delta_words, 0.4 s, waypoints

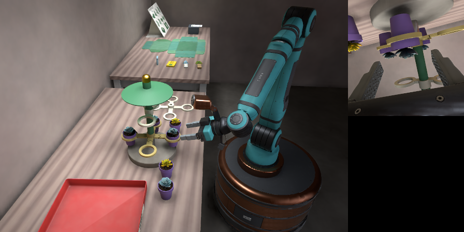R 44 620 805, -88 37 30, -32 0 -95, 77. Base. Camera 747, -1 56 83, 100 1 0

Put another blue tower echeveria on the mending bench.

R left 54 down 23 away 19 tipaway 0 B500500500
